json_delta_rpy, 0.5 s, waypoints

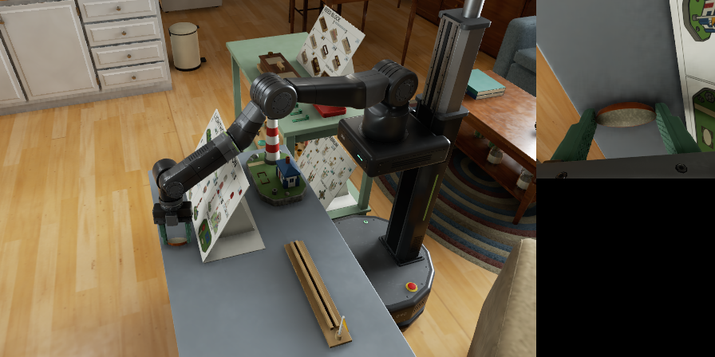R 807 112 760, 5 20 -98, -98 22 0, 61. Base. Camera 814 1058 1739, -24 -74 -63, -95 31 -1

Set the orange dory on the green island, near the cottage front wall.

{"arm": {"position": {"x": -4.0, "y": -2.7, "z": 63.3}, "rotation": {"roll": 0.0, "pitch": 0.1, "yaw": 10.0}, "grip": 0.51}, "base": {"forward": 0.0, "left": 0.2, "turn_left": 0.0}}
